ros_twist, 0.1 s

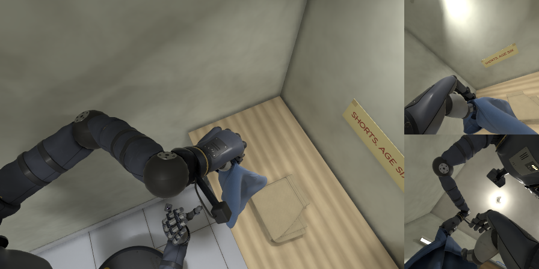R 501 24 1173, 74 -7 67, -67 6 74, 52, tips 15 13 124, 21 80 125, 4 80 125, -12 81 122, -27 83 109. L 644 30 1342, 21 5 -98, -95 -22 -22, 0, tips 14 -38 125, 22 -51 126, 6 -52 127, -13 -47 122, -27 -49 109. Base. Camera 511 -156 1916, 16 43 -89, 86 -50 -9

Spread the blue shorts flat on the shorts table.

right_twist: {linear: {x: 0.000, y: 0.000, z: 0.000}, angular: {x: 0.00, y: 0.00, z: 0.00}}
right_gripper: {position: 0.052}
right_thumb: {thumb_x: 0.000, thumb_y: 0.000, thumb_z: 0.000}
right_index: {index_x: 0.000, index_y: 0.000, index_z: 0.000}
right_middle: {middle_x: 0.000, middle_y: 0.000, middle_z: 0.000}
right_ring: {ring_x: 0.000, ring_y: 0.000, ring_z: 0.000}
right_little: {little_x: 0.000, little_y: 0.000, little_z: 0.000}
left_twist: {linear: {x: 0.000, y: 0.000, z: 0.000}, angular: {x: 0.00, y: 0.00, z: 0.00}}
left_gripper: {position: 0.000}
left_thumb: {thumb_x: 0.000, thumb_y: 0.000, thumb_z: 0.000}
left_index: {index_x: 0.000, index_y: 0.000, index_z: 0.000}
left_middle: {middle_x: 0.000, middle_y: 0.000, middle_z: 0.000}
left_ring: {ring_x: 0.000, ring_y: 0.000, ring_z: 0.000}
left_little: {little_x: 0.000, little_y: 0.000, little_z: 0.000}
cmd_vel: {linear: {x: 0.094, y: 0.000}, angular: {z: 0.02}}
